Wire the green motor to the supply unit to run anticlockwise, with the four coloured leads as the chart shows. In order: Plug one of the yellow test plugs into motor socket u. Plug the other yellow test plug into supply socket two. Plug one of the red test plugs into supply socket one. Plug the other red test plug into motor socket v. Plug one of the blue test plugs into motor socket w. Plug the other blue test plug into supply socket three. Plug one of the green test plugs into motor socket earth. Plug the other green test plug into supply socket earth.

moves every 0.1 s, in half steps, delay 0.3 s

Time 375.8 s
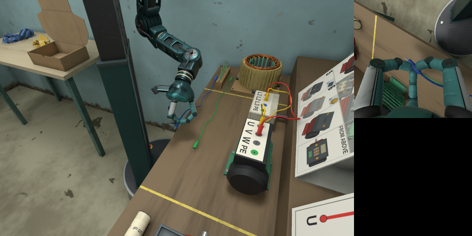C540 R495625386490591460549539578010t500488634i513507635m488507635e469560470

R460450400491508473500i492498495m508497494
R457442388491510469500i492498495m508497494
R464434382496512462500i492498495m508497494
R485430386508512457500i492498495m508497494
R525434410524510452500t500500501i492498495m509497494
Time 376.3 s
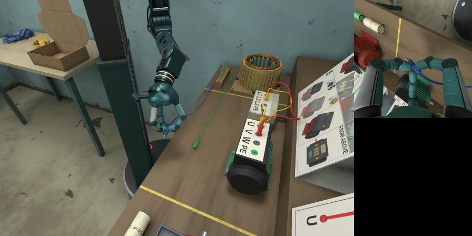C540 R486613364508588453562533571010t500488634i513507635m488507635e481561470

R561442439538506450500i492498495m509497494
R589456468550500453500i492498495m509497494
R603464490560496460500i492498494m509497493
R611472506566494470500i491498494m509497493
R619476512570494476500i491498494m509497493
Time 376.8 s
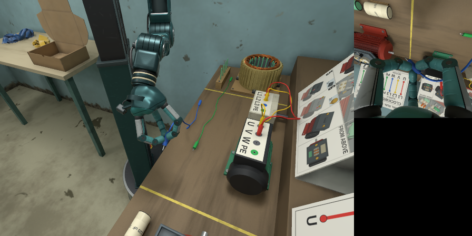C540 R491597341539586466574492567010t500488634i513507635m488507635e484562440

R625484513568494484500i491498494m509497493
R630490513561496490500i492498494m509497493
R632500514547498494500i491498494m509497493
R632510514536500495500i491498494m509497493
R618524514521500497500i491498494m509497493
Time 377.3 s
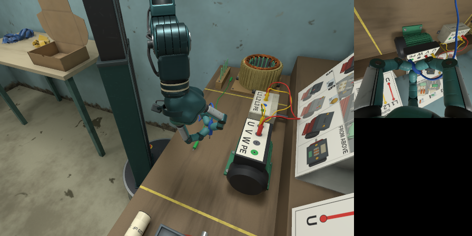C540 R521591344559579517564442550010t500488635i513507635m488507635e489551409

R595534511510502498500i491498494m509497493
R561536508i491498494m509497493
R530532502i491498494m509497493
R511522501i491498494m509497493
R503510499500500500500i491498494m509497493
